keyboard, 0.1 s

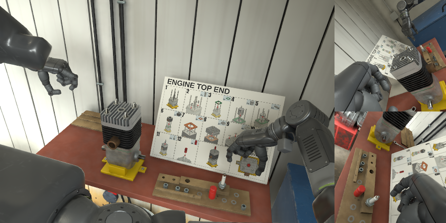R 248 496 536, 0 100 0, -82 0 57, 48, tips 15 4 124, 15 89 124, 6 44 74, -10 40 66, -21 39 60. L -295 371 695, 38 93 0, -93 38 -2, 17, tips 17 -24 106, 17 -69 108, 6 -43 74, -10 -41 66, -22 -39 60. Base. Camera 633, 3 52 85, 100 -5 0

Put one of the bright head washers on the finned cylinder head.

R> f4 w1 e3 x11 thumb 0 5 -7 index 1 -6 -9
